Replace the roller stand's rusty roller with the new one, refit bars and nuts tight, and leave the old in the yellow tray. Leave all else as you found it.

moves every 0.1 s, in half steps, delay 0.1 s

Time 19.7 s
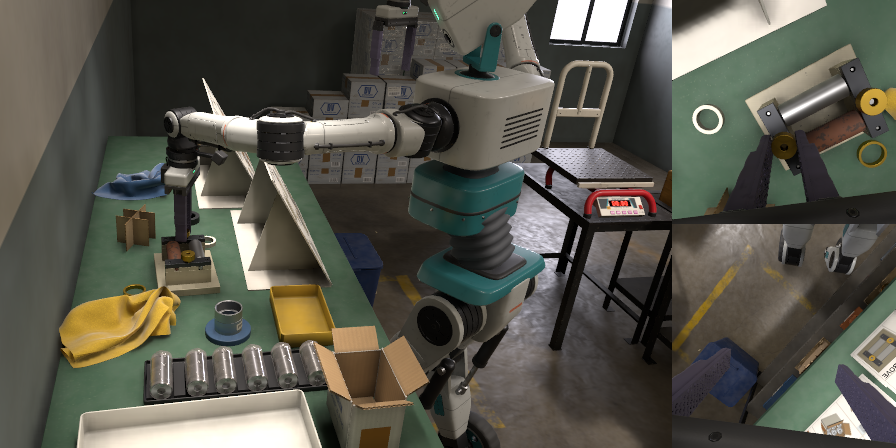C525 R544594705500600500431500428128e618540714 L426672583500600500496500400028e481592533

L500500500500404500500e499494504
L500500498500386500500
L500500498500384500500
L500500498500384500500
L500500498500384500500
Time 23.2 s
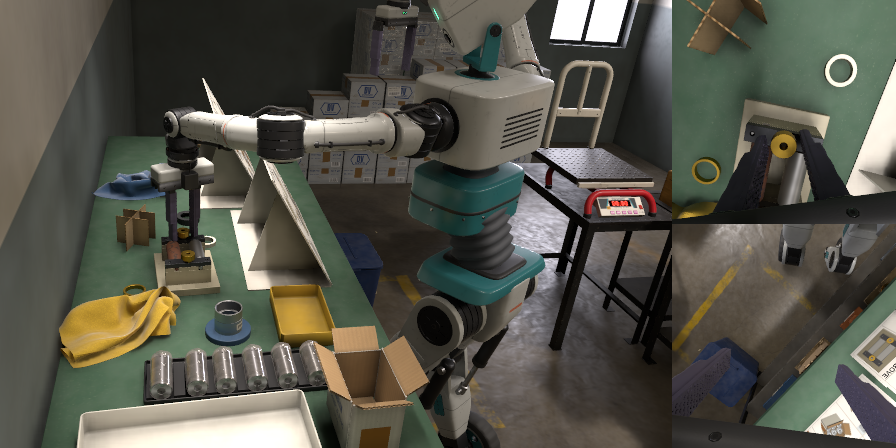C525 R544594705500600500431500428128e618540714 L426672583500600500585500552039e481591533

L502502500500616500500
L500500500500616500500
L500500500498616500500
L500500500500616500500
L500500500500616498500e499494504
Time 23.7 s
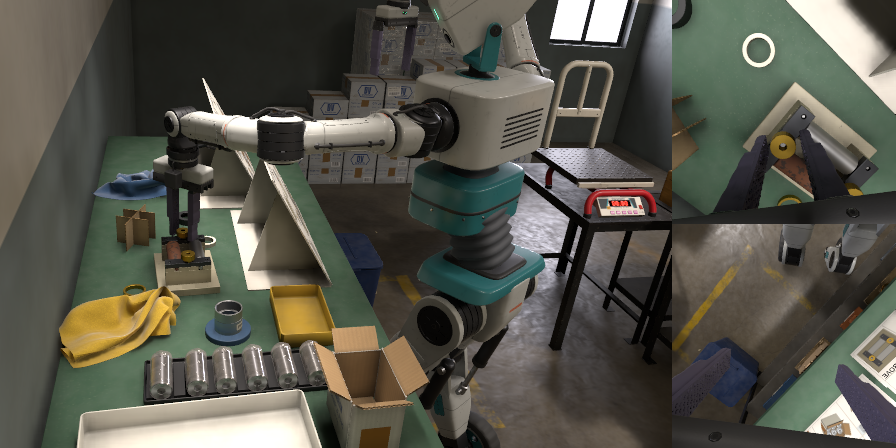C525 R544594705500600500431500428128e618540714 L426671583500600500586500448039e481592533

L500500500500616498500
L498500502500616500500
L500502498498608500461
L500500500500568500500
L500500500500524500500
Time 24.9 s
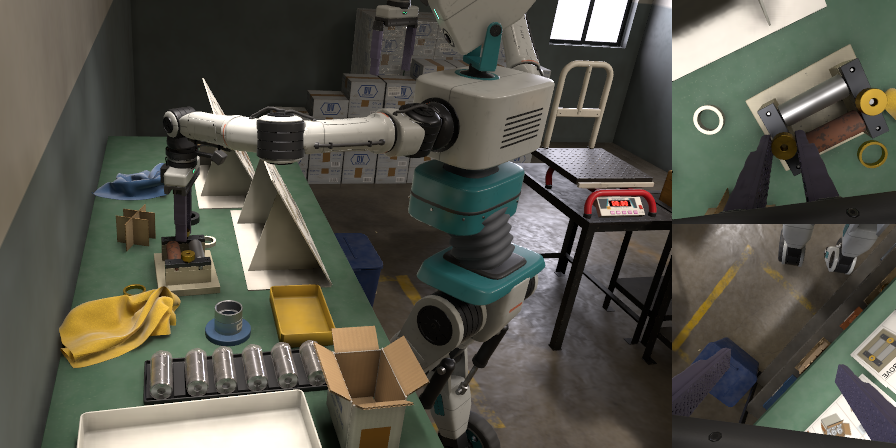C525 R544594705500600500431500428128e618539714 L426672583500600500510500401028e481592533

L500498498500384500500e502494500
L500498498498384500500
L500498498498384500500
L500498498500384500500
L500500498500384500500
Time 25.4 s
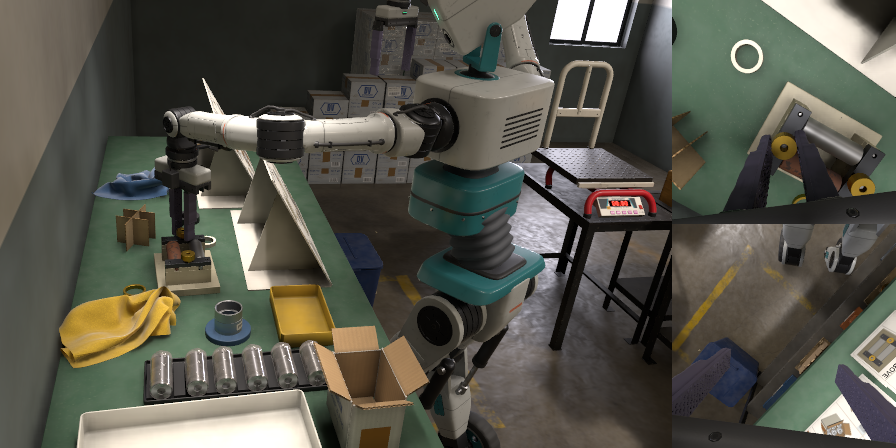C525 R544594705500600500431500428128e618540714 L426672583500600500588500453028e481591534

L500500498498384500500
L500500498498384500500
L502500498500384500500e500496502
L502500498500384500500
L502500498500384500500
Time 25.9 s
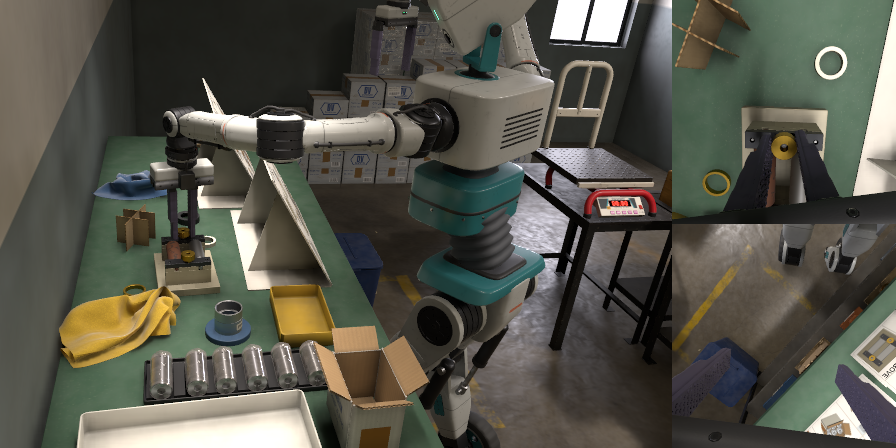C525 R544594705500600500431500428128e618540714 L426672583500600500583500556028e481591534

L502500498500384500500
L502500498500384500500
L502498498500384500500e500494502
L502498498500384500500
L502498498500384500500
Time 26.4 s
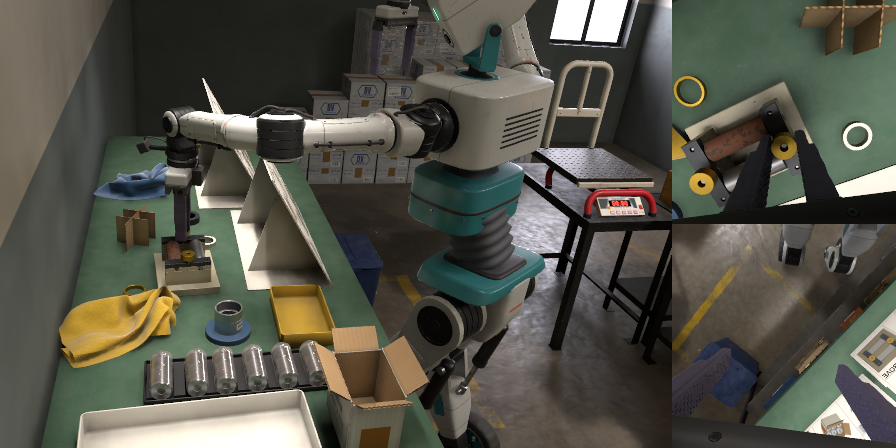C525 R544594705500600500431500428128e618540714 L425671583500600500488500599028e481591534

L502498498500384500500
L502498500500384500500
L502498500500392500511
L502500500500432500500
L502500500500476500500
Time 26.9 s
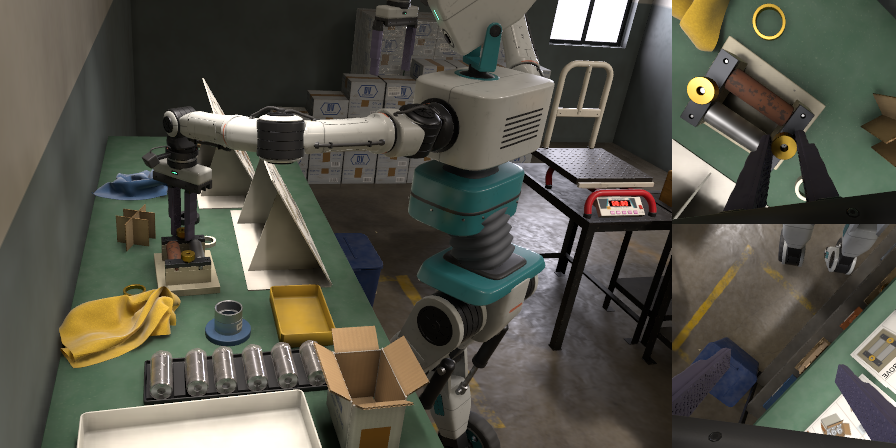C525 R544594705500600500431500428128e618540714 L426671583500600500408500539030e481592533

L502500500500496500500
L500498500500508500500
L500498500500550500500e502492500
L500500500500592500500
L500500502500612500500
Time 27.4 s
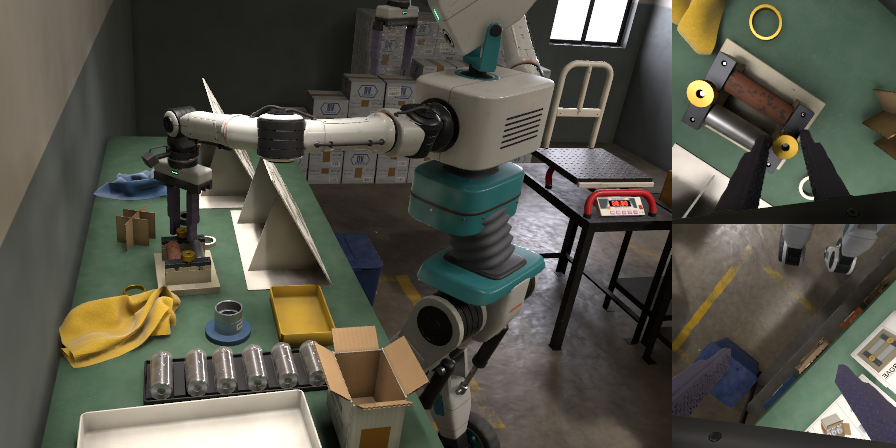C525 R544594705500600500431500428128e618540714 L426671583500600500420500559039e481591533

L500500500500616500500
L500500500500616500500
L500500500500616500500
L500500500500616500500
L500500500500616500500e502494500
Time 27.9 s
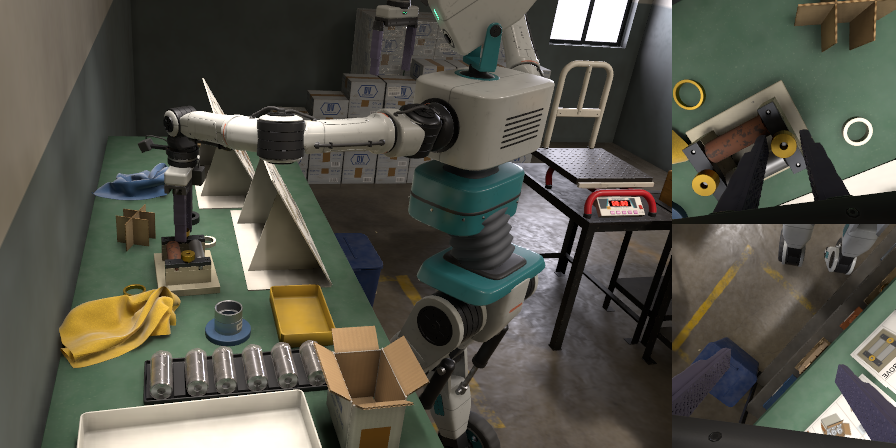C525 R544594705500600500431500428128e618540714 L426671583500600500526500597039e481592533

L500500500500616500500
L500500500500616500500
L500502498500616500500
L498500500500616500500
L500500500498616500500
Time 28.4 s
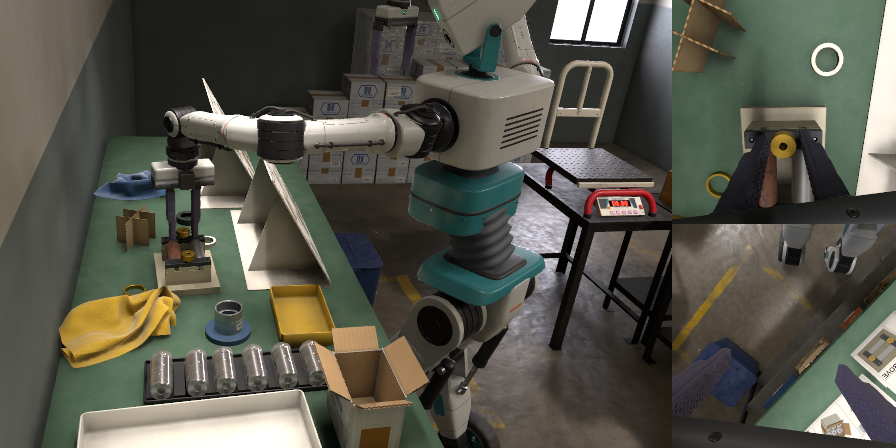C525 R544594705500600500431500428128e618540714 L426671583500600500598500522039e481592533

L500500500498616500500
L500500500500616498500e499494504
L500500500500616498500
L500498502500616500500
L500500500500616500500
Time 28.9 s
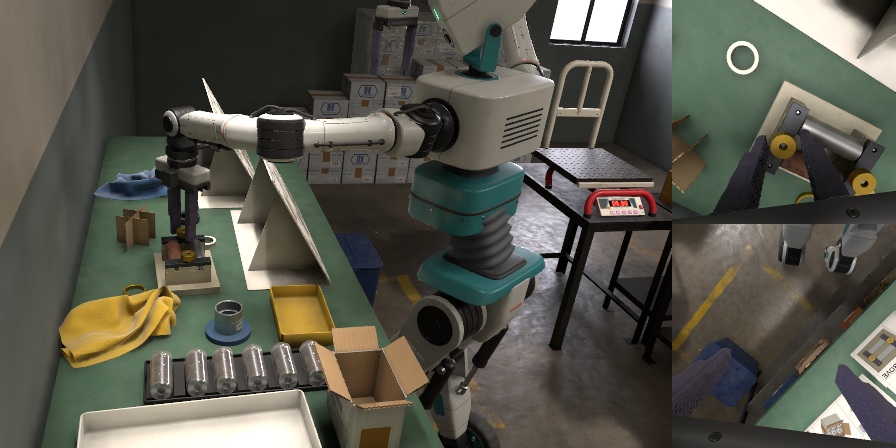C525 R544594705500600500431500428128e618540714 L426671583500600500572500431039e481591534

L500502498500616500500
L500500500500608500461
L500500500500568500500
hold
hold
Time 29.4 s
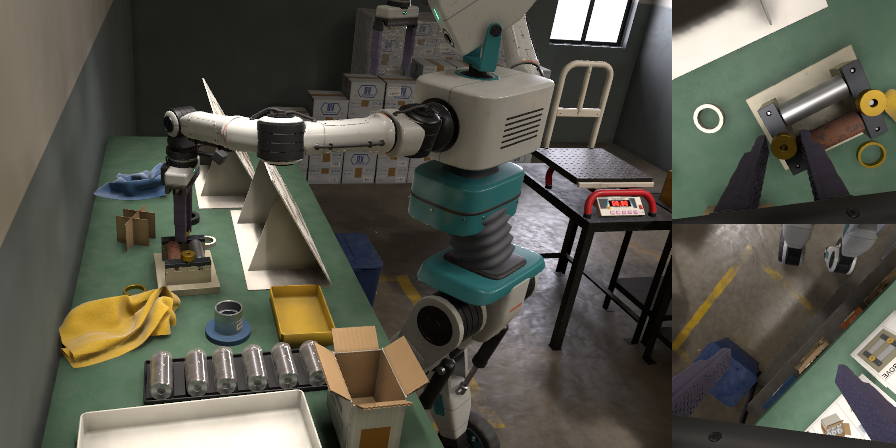C525 R544594705500600500431500428128e618540714 L426671583500600500496500400030e481592533

hold
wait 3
L500500500500452500500e499492504
L500500500500404500500
L500500498500386500500
L500500498500384500500
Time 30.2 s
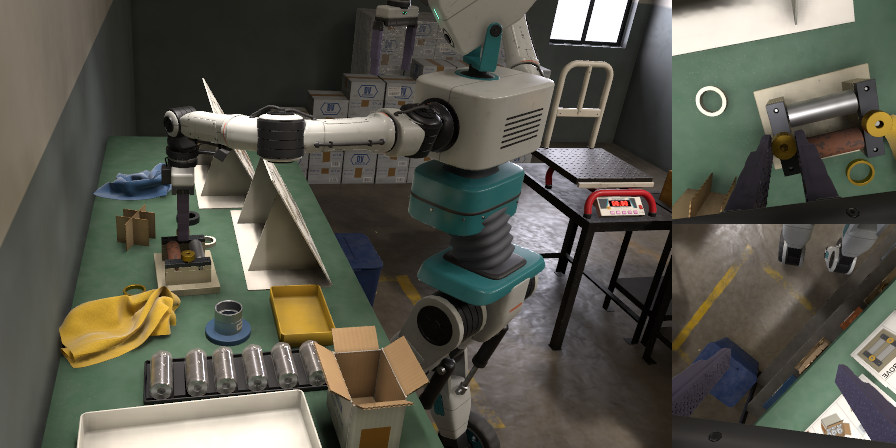C525 R544594705500600500431500428128e618540714 L426671583500600500531500405028e481591533

L500500498500384500500
L500500498500384500500
L500500498500384500500
L500500498500384500500e502494500
L500500498500384500500
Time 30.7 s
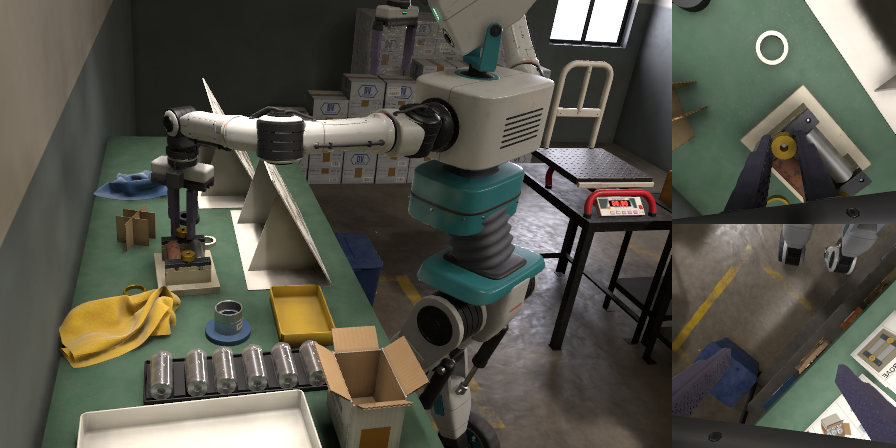C525 R544594705500600500431500428128e618540714 L426671583500600500599500483028e481592534

L502500498500384500500
L502500498500384500500
L502500498500384500500
L502500498500384500500
L502500498500384500500e505494497
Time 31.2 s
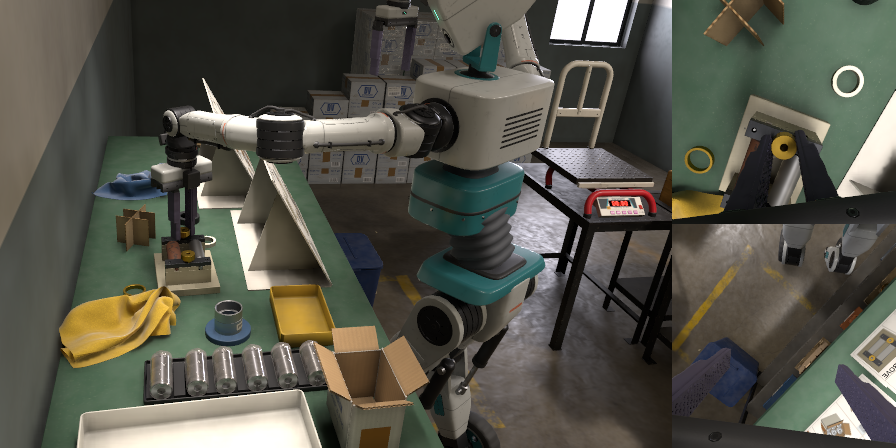C525 R544594705500600500431500428128e618540714 L426671583500600500551500586028e481592534

L502500498500384500500
L502500498500384500500
L502500498500384500500
L502500498500382500500
L502500500500382500500
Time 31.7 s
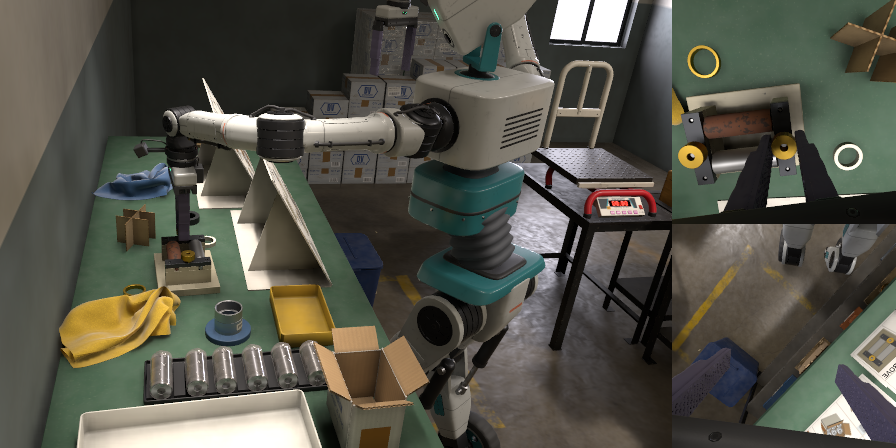C525 R544594705500600500431500428128e618540714 L426671583500600500457500590028e481591534

L502500500500392500512e500496502
L502500500500434500500
L502500500500476500500
hold
L500500500500508500500
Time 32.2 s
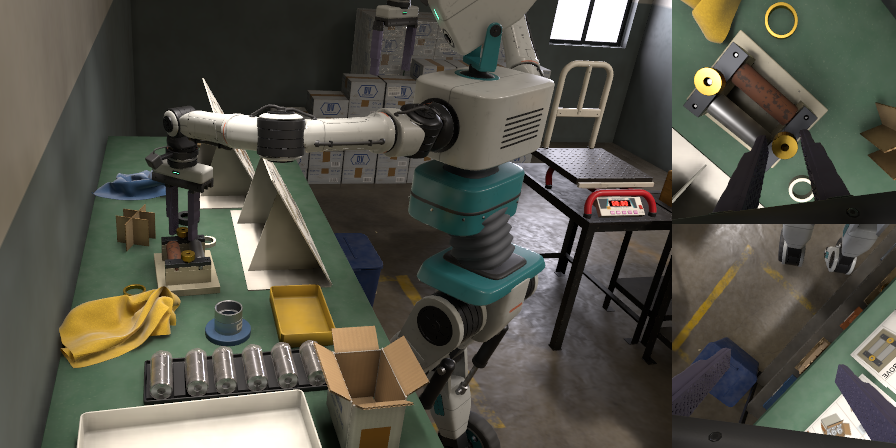C525 R544594705500600500431500428128e618540714 L426671583500600500407500537040e481591533

L500500500500550500500
L500500500500592500500
L500500500500612500500
L500498500500616500500
L500500500500616500500e502494500
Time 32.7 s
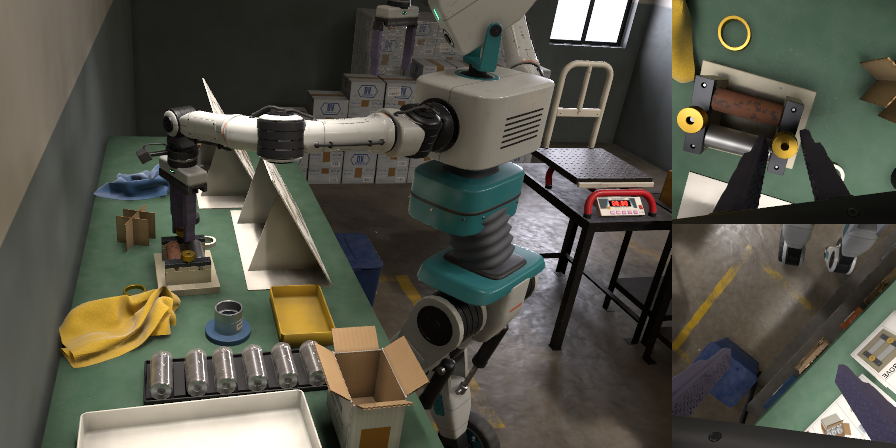C525 R544594705500600500431500428128e618540714 L426671583500600500442500582040e481591533

L500500500500616500500
L500500502500616500500
L500500500500616500500
L500500500500616500500
L500500500500616500500
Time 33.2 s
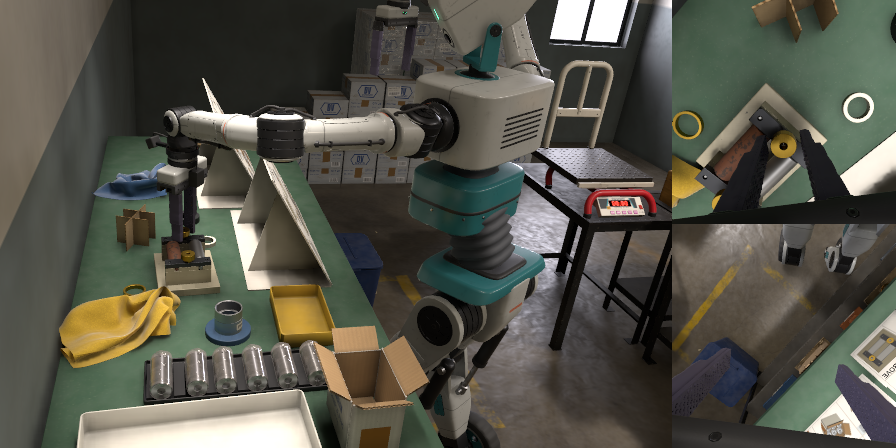C525 R544594705500600500431500428128e618540714 L426671583500600500555500583040e481591533

L500500500500616500500
L498500500500616498500e502496500
L500500498500616498500
L500500500500616500500
L500500500500616500500
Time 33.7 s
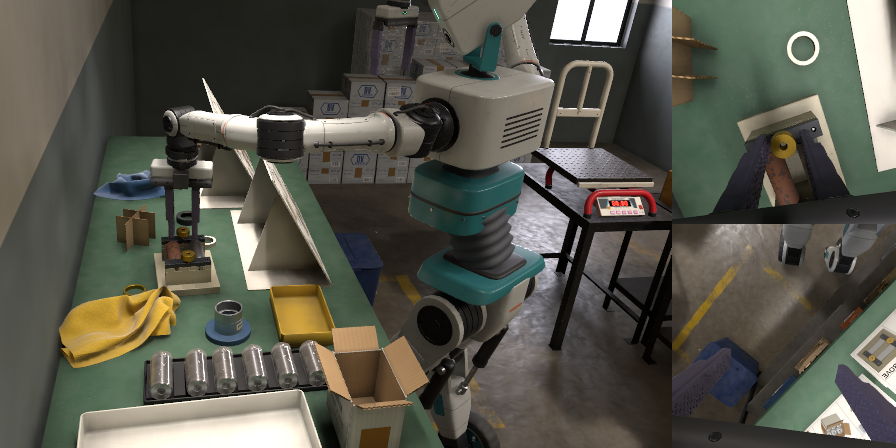C525 R544594705500600500431500428128e618540714 L426671583500600500599500489040e481592533

L500500500500616500500
L500500500500616500500e499494504
L500500500500616500500
L500498500500616500500
L500500500500608500460
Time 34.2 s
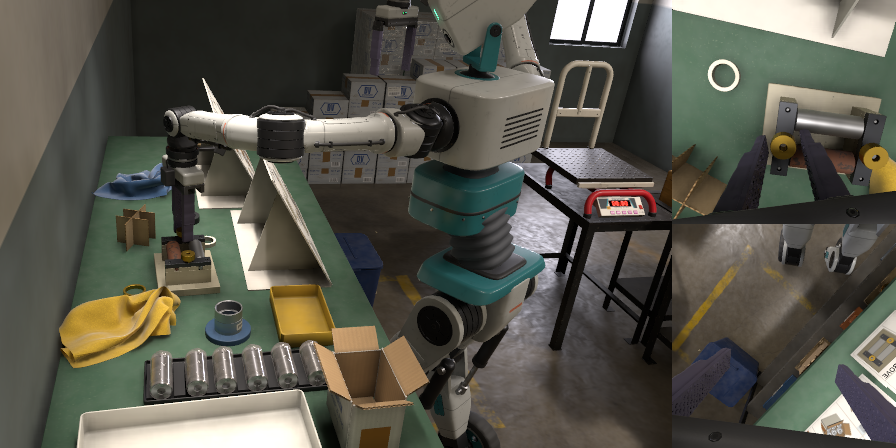C525 R544594705500600500431500428128e618540714 L426671583500600500536500407040e481591533

L500502500500568500500
hold
L500500500
hold
hold
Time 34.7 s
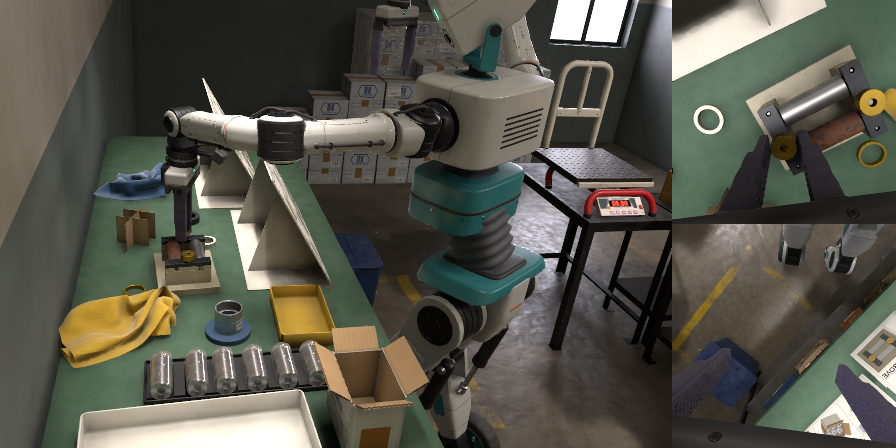C525 R544594705500600500431500428128e618540714 L426671583500600500496500400028e481592533

L500498500500500500500
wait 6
L500496498500452500500
L500496498500404500500
L500496498500386500500
L500496498500384500500e502494500
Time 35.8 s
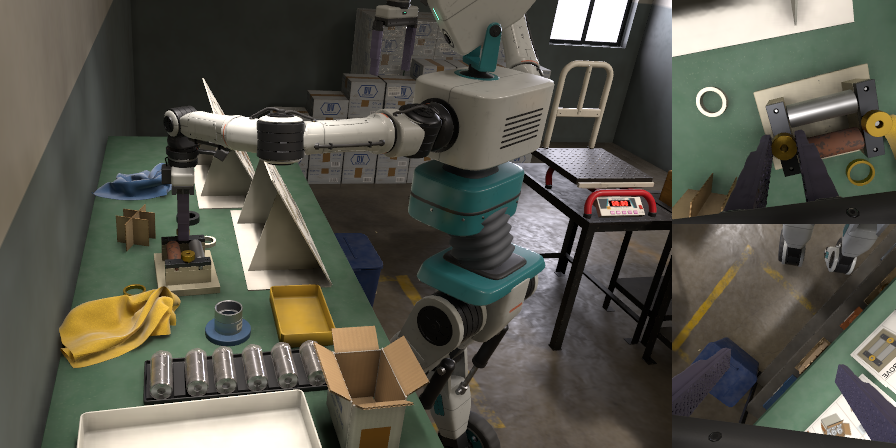C525 R544594705500600500431500428128e618540714 L426671583500600500540500409028e481592533

L500496498500382500500
L500496498500382500500
L500496498500382500500
L501496496500384500500
L503496496500384500500
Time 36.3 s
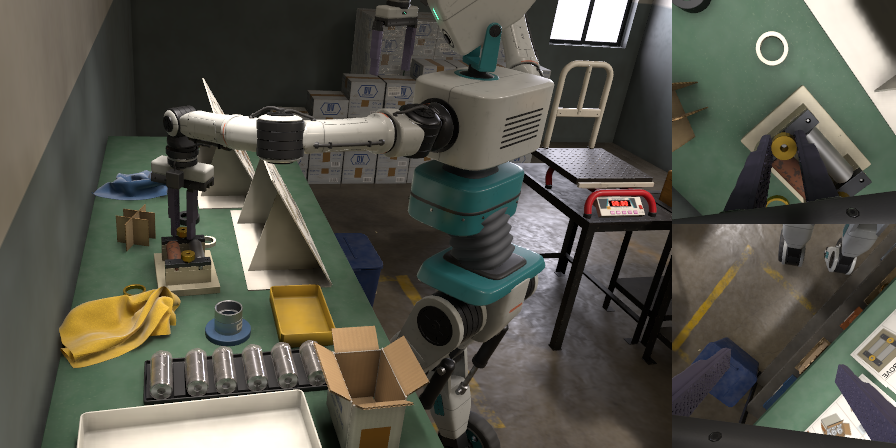C525 R544594705500600500431500428128e618540714 L426671583500600500599500483028e481592534

L503496496500382500500e500494502
L503496496500382500500
L503496496500384500500
L503496496500384500500
L505496497498382498500
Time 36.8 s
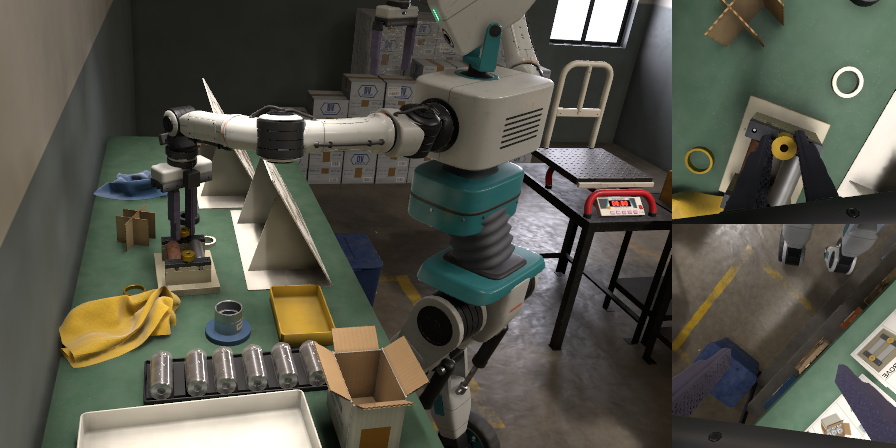C525 R544594705500600500431500428128e618540714 L425671583500600501561500580028e481591533

L504496499500382498500
L504496499500384500500e500494502
L504496499500384500500
L504496499500384498500
L504496499500382498500
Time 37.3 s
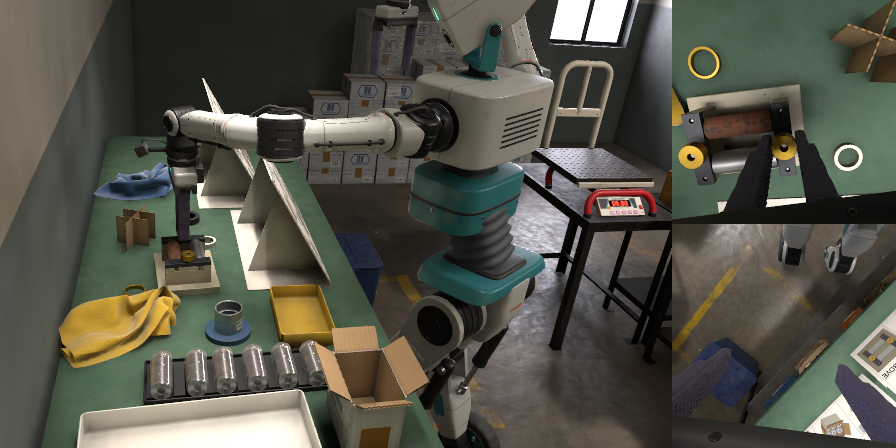C525 R544594705500600500431500428128e618540714 L425671583499600500448500585028e481591533

L504496501500390500511
L504496501500432500500
L504496501500476500500
hold
L502498500
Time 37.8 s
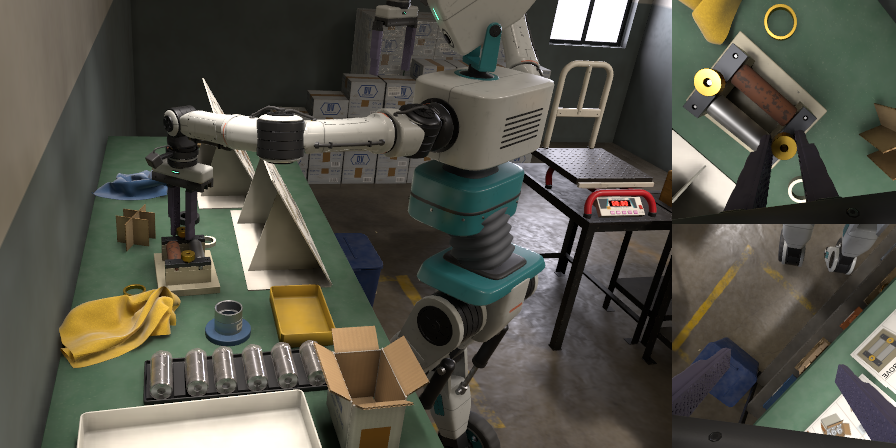C525 R544594705500600500431500428128e618540714 L426671583499600500407500538039e481591533

hold
L500502500500508498500
L500500500500548498500
L500500500500592500500e500496502
L500500500500612500500
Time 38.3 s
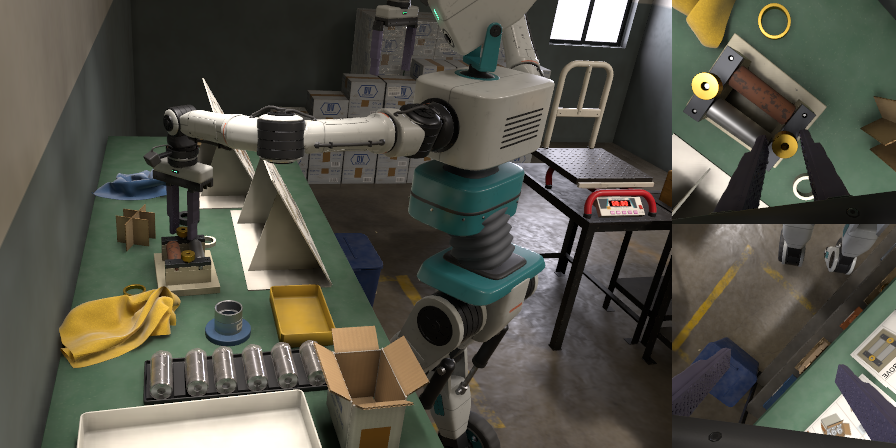C525 R544594705500600500431500428128e618540714 L426671583500600500414500551039e481591533

L500500500500616500500
L500500500500616500500
L500500500500616500500
L500500500500616500500
L500500500500616500500e502494500
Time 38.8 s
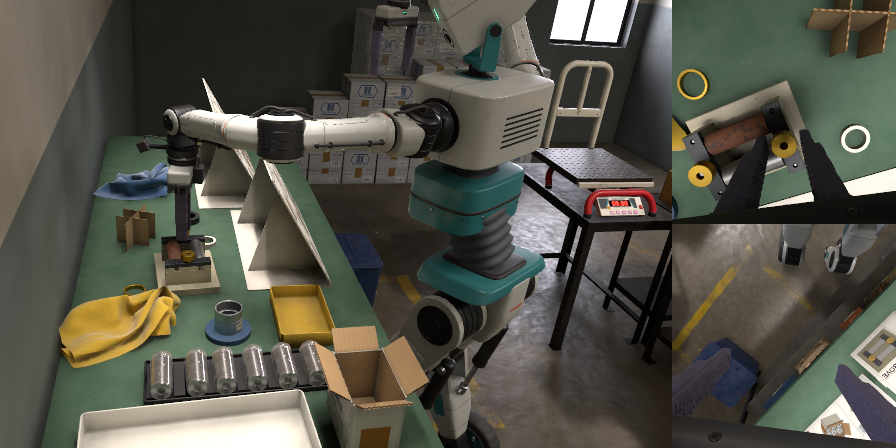C525 R544594705500600500431500428128e618540714 L426671583500600500504500600039e481591533

L500500500500616500500
L500498500500616500500
L500502498500616498500
L500500500500616498500
L500500500500616500500
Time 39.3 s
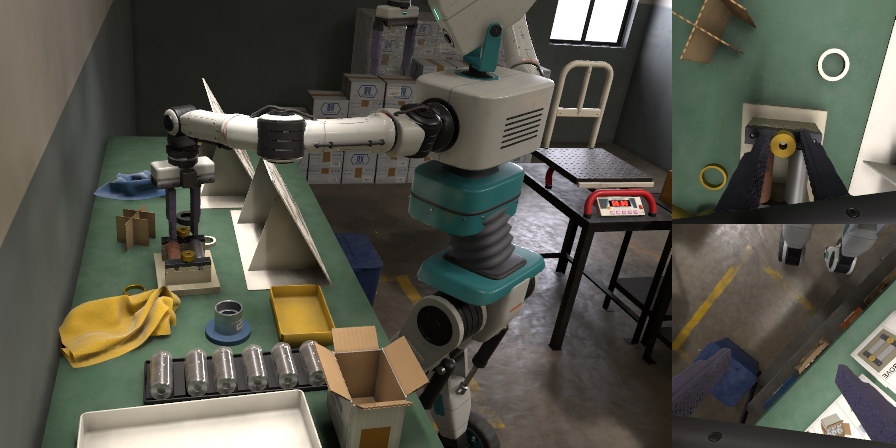C525 R544594705500600500431500428128e618540714 L426671583500600500591500542039e481591533

L500500500500616500500
L500500500500616500500e502494500
L500500500500616500500
L500498500500616500500
L500500500500616500500
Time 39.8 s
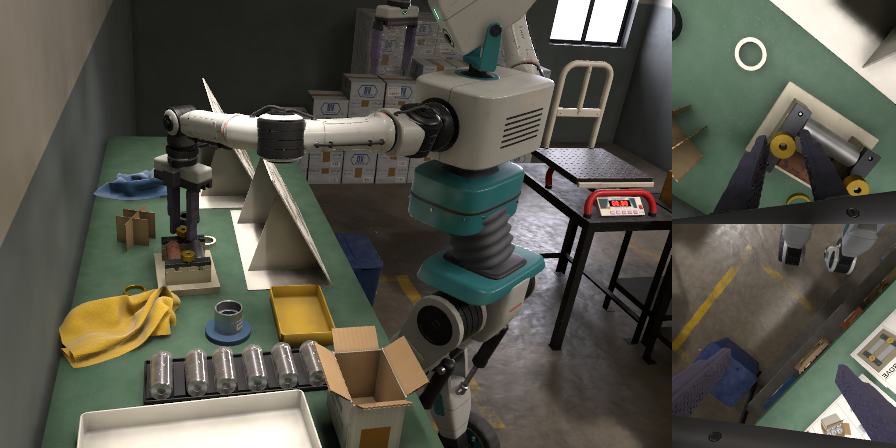C525 R544594705500600500431500428128e618540714 L426671583500600500579500439039e481591533

L500500500500616500500
L500500500498608500461
L500500500498568500500
L500500500500524500500
hold
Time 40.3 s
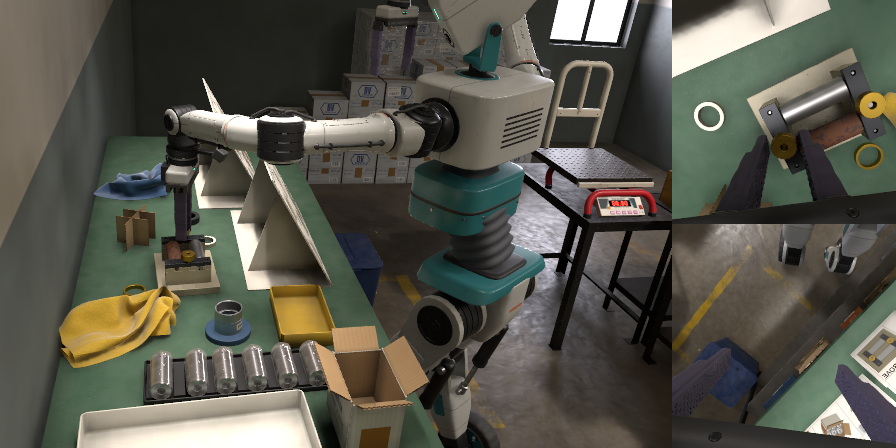C525 R544594705500600500431500428128e618540714 L426671583500600500497500400029e481592533

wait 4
L500502498
hold
hold
L500502498500452500500
L500502498500402500500e500494502
L500500498500384500500
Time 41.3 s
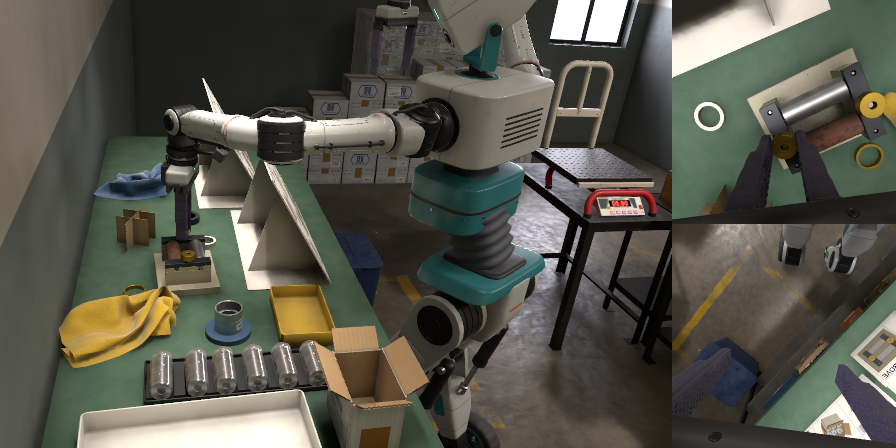C525 R544594705500600500431500428128e618540714 L426671583500600500510500400028e481592533

L500500498500384500500
L500500498500382500500
L501500496500382500500
L501500496500382500500
Re500500498 L501498496500382500500e502494498
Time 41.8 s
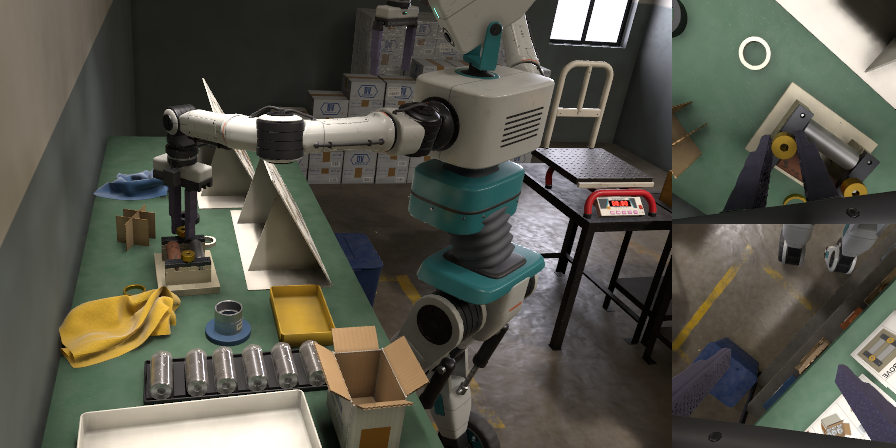C525 R544594705500600500431500428128e618539714 L426670583500600500592500462028e481592534

L501498496500382500500
L501498496500382502500
L503498496500382502500
L503498496500382500500
L503496496498384500500
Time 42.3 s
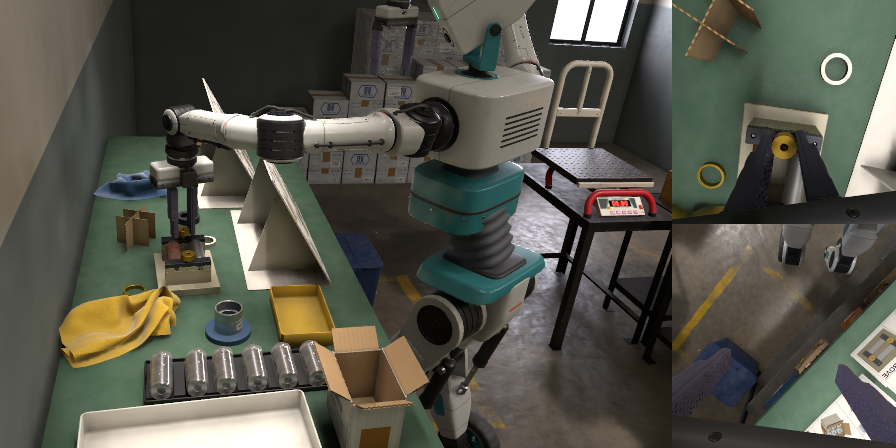C525 R544594705500600500431500428128e618539714 L425670583500600501569500573028e481591533

L503496496498384500500e502496500
L503496496500382500500
L505496497500382498500
L504496499500382498500
L504494499500382500500e500494502
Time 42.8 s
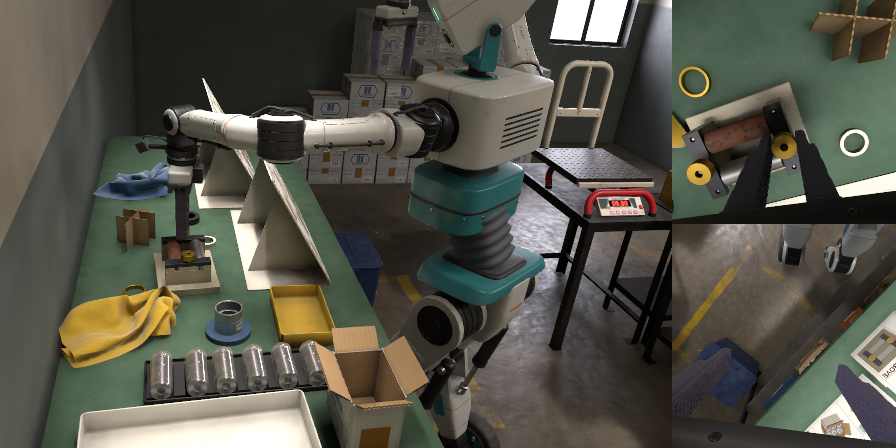C525 R544594705500600500431500428128e618539714 L425670583500600500468499595028e481591533

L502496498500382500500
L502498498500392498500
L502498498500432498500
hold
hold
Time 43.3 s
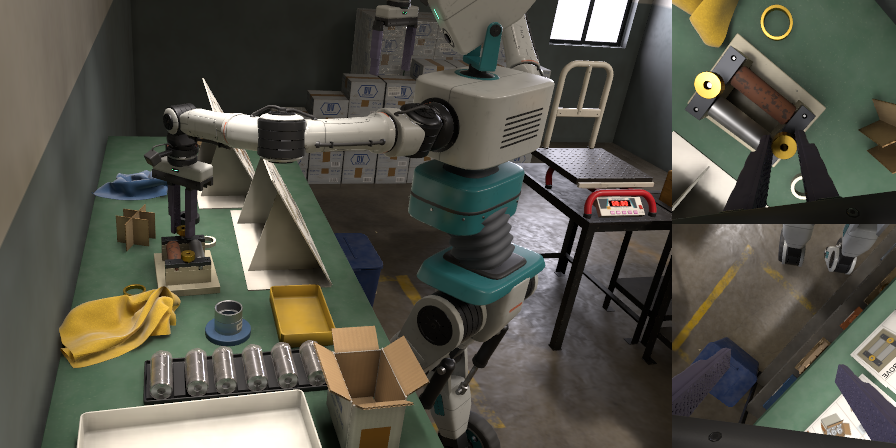C525 R544594705500600500431500428128e618539714 L426670583500600501407499538028e481591533

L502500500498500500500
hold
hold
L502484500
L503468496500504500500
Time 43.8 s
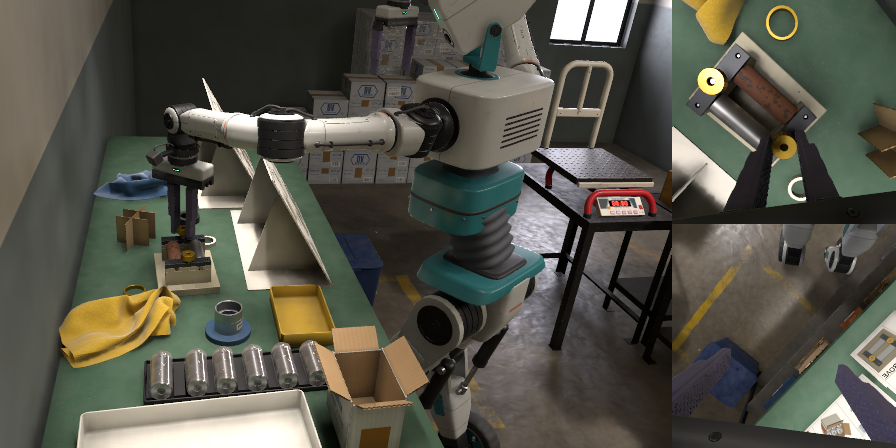C525 R544594705500600500431500428128e618539714 L426670583499600500407500537028e481591533

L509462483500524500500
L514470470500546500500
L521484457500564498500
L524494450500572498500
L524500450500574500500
